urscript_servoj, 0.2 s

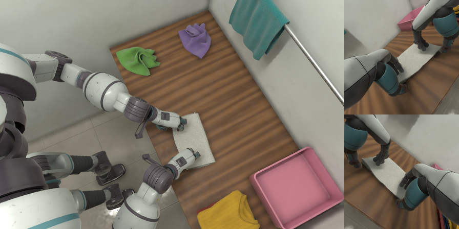R joints 2 27 -23 130 1 -68 28, 461 -136 46, 9 1 -100, 99 14 9, 46, tips 21 25 153, 30 91 155, 6 91 154. L joints 24 35 -49 125 5 -68 38, 478 25 48, 8 -3 -100, -92 39 -8, 46, tips 21 -25 153, 30 -91 155, 6 -91 155. Torso joints 535. Base. Camera 346 -262 1148, 14 30 -94, 90 -43 0
servoj([0.0313, 0.4787, -0.3981, 2.2720, 0.0105, -1.1880, 0.4960]) # right
rq_move(157) # right
set_thumb([0.021, 0.025, 0.153]) # right
set_index([0.030, 0.091, 0.155]) # right
set_middle([0.006, 0.091, 0.154]) # right
servoj([0.4151, 0.6083, -0.8598, 2.1890, 0.0886, -1.1899, 0.6668]) # left
rq_move(157) # left
set_thumb([0.021, -0.025, 0.153]) # left
set_index([0.030, -0.091, 0.155]) # left
set_middle([0.006, -0.091, 0.155]) # left
set_torso([0.535])
set_base([0.000, 0.000, 0.0000])

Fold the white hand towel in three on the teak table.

servoj([0.0487, 0.4836, -0.4042, 2.2454, 0.0354, -1.1641, 0.4817]) # right
servoj([0.4489, 0.6051, -0.8813, 2.1542, 0.1169, -1.1561, 0.6464]) # left
rq_move(156) # left
set_middle([0.006, -0.091, 0.154]) # left
set_base([0.000, 0.000, -0.0001])
